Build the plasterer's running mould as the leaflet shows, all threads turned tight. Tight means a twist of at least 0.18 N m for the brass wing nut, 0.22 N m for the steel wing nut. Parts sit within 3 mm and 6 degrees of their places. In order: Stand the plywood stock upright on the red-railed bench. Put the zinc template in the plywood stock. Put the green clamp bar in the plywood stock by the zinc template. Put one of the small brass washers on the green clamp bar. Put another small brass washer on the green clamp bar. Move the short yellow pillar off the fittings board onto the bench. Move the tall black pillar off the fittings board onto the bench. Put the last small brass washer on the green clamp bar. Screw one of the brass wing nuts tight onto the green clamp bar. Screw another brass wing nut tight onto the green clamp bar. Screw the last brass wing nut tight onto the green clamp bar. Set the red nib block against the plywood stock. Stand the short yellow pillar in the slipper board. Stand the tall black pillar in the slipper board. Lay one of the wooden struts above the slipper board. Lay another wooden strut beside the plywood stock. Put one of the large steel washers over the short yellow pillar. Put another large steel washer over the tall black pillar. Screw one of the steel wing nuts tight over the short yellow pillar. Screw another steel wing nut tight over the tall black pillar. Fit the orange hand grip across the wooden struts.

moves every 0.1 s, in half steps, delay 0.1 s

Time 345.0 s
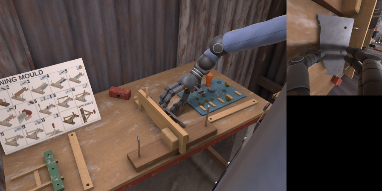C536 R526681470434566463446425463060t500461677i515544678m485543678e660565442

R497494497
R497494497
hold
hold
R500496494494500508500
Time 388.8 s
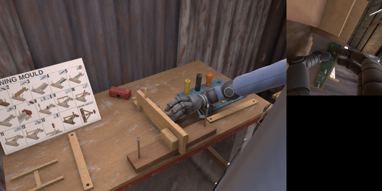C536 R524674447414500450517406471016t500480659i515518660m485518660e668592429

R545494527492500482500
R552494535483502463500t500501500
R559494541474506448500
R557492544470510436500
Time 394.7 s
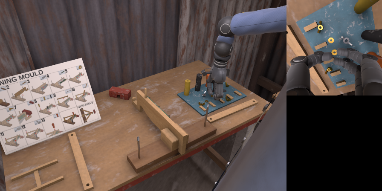C536 R585684496495600496484503599005t500484658i515516660m485508659e670560438

R459446480491436535500
R450458477493432541500
R447470476498432543500e506496498
R445478475501434546500
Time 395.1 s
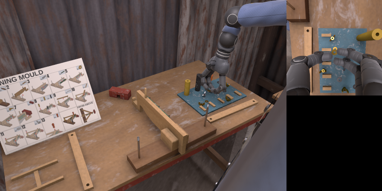C536 R576675493475596485445498583005t500484658i515516661m485508659e674557436

R445484475504436549500
R449490475509438550500
R451492475514440552500
R449494475516442554500
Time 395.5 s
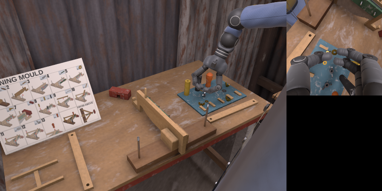C536 R563673487451582471417466544005t500484658i515516661m485508659e674559435

R449496475520446557500
R448498473523450560500
R451500475525454561500e485524505
R451500475528456562500t500503499i500495498m500499500
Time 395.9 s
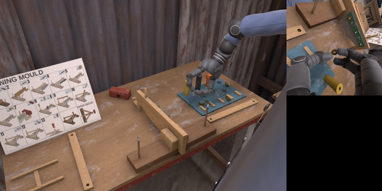C536 R553672483435566462427433508005t500484658i515516661m485508659e672564436

R448500473530462564500
R448502471532466563500
R448502471535470566500
R443502471536476568500
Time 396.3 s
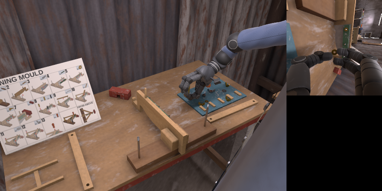C536 R540672477421539453473409469005t500484659i515516661m485508659e668571437

R440504468538480567500
R436502467540484567500
R433502464537490565500
R432502462534496560500
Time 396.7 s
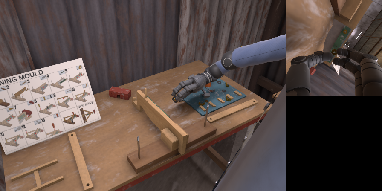C536 R528672472416516449517418446005t500484659i515516661m485508659e661585436

R442502467523500543500
R457500473513502525500
R475498483506502511500
hold
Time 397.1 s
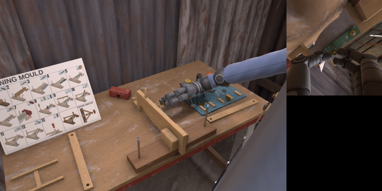C536 R517673466414501449538435434005t500484659i515516661m485507659e657595434

hold
Rt500504499i500494497
R499498498
hold
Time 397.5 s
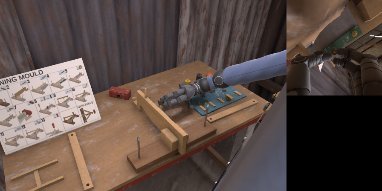C536 R517673466414501449538435434005t500484659i515516661m485507659e657595434

hold
R499498496
hold
R499498498
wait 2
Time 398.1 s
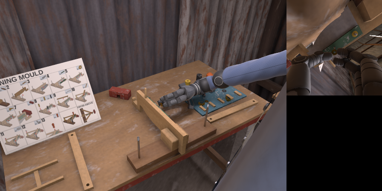C536 R516673466414501449538435434005t500484659i515516661m485507659e657595434

R494498489
R488500483501500502500
R488500485
R493498492
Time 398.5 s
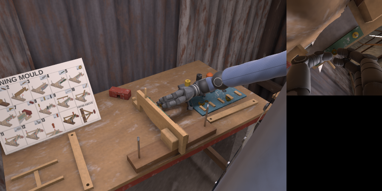C536 R515674464414500449539436434005t500484659i515516661m485507659e657596434

hold
hold
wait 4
R501494497
hold
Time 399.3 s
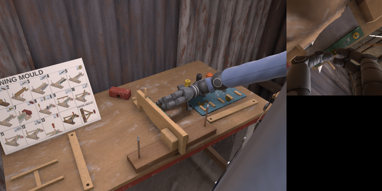C536 R515673464414500449538435434005t500484659i515516661m485507659e657596434

hold
R499498496
hold
R497498497
R494498496500502500500
hold
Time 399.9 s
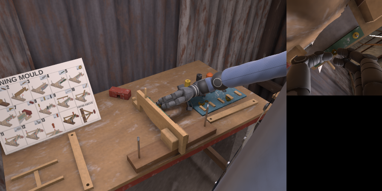C536 R514673463413500450538435434005t500484659i515516661m485507659e657597434

hold
R499496496
hold
hold
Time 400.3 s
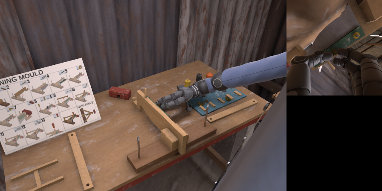C536 R514673463413500450538435434005t500484659i515515661m485507659e657597434

R499498496
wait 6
R499498496
hold
hold
hold
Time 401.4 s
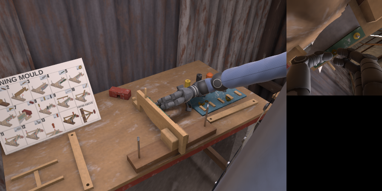C536 R514674463413500450538435434005t500484659i515515661m485507659e657597434

R499496496
hold
R497496497t500504497i500495498m500499500
hold
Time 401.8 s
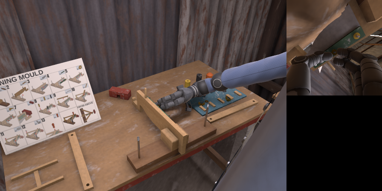C536 R513674463413500450538435434005t500484659i515515661m485507659e657597434

hold
hold
hold
R499498496
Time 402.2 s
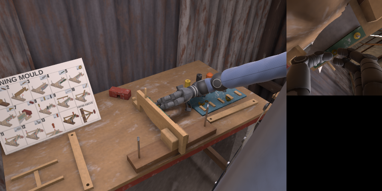C536 R513674463413500450538435434004t500485659i515516661m485507659e657597434

R496498495
R493496492
R490496491
R491496493
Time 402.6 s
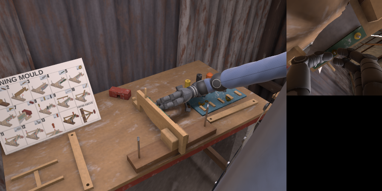C536 R512674462413500450538435434004t500485659i515516661m485507659e656597434

hold
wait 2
Rt500502499i500497499
R499498496t500500499i500499500
Rt500498500i500502500m500502500
